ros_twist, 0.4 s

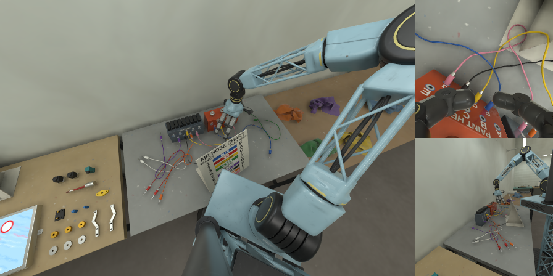R 497 286 151, -12 -6 -99, -97 20 10, 23, tips 0 -24 158, 30 124 157, 0 22 160, -30 125 157. Camera -1 229 866, 42 18 -89, 40 -92 0

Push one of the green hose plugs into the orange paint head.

twist: {linear: {x: 0.236, y: -0.130, z: -0.059}, angular: {x: 0.08, y: -0.06, z: 0.35}}
gripper: {position: 0.023}
thumb: {thumb_x: 0.000, thumb_y: 0.000, thumb_z: 0.000}
index: {index_x: 0.000, index_y: 0.000, index_z: 0.000}
middle: {middle_x: 0.000, middle_y: 0.000, middle_z: 0.000}
ring: {ring_x: 0.000, ring_y: 0.000, ring_z: 0.000}
